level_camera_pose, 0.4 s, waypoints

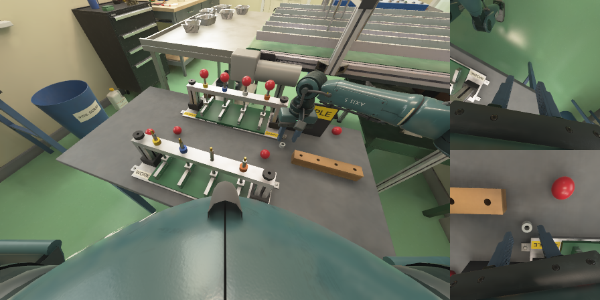R 237 420 392, 0 100 -1, -100 0 9, 44. L -473 244 135, 0 100 0, -100 0 0, 40. Base. Head 0 52. Camera 475, 0 78 62, 100 0 0
R559605348500600499400500509044 L382561284500600500400500500040 B500500500 E500500

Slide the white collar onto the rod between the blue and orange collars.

R559615349500600500400500509044
